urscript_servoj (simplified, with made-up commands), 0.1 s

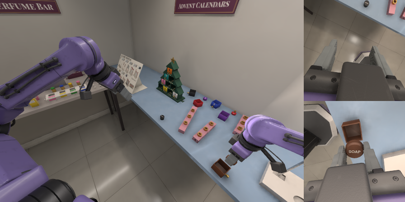R joints 126 51 55 114 -46 -90 27, 457 -206 981, 1 0 -100, 80 -60 0, 39. L joints 155 77 63 120 -38 -110 64, 435 299 1201, 46 -12 -88, -25 -97 0, 72. Torso joints 740. Base. Camera 125 33 1469, 73 30 -62, 38 -93 0
right: servoj([2.1919, 0.8853, 0.9567, 1.9855, -0.7945, -1.5768, 0.4778])
right: rq_move(150)
left: servoj([2.6984, 1.3452, 1.1064, 2.0965, -0.6585, -1.9140, 1.1208])
left: rq_move(59)
set_torso([0.740])
set_base([0.000, 0.000, 0.0000])

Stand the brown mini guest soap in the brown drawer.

right: servoj([2.1949, 0.8876, 0.9566, 1.9899, -0.7936, -1.5782, 0.4802])
right: rq_move(159)
left: servoj([2.7016, 1.3478, 1.1072, 2.0992, -0.6548, -1.9186, 1.1243])
set_base([0.001, 0.000, -0.0001])
